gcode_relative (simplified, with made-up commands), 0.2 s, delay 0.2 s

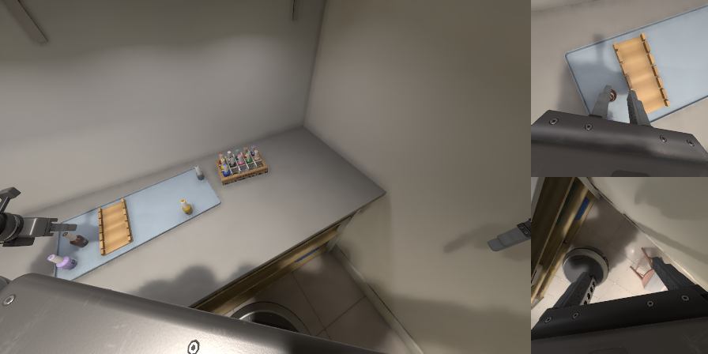R 364 -518 229, 0 0 -100, 0 -100 0, 110. L 267 666 107, 43 8 -90, 19 -98 1, 30. Base. Head 10 48. Camera 127 14 615, 66 12 -74, 17 -98 0

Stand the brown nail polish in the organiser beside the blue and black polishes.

T2 G91 G1 X-1.0 Y1.3 Z-1.2
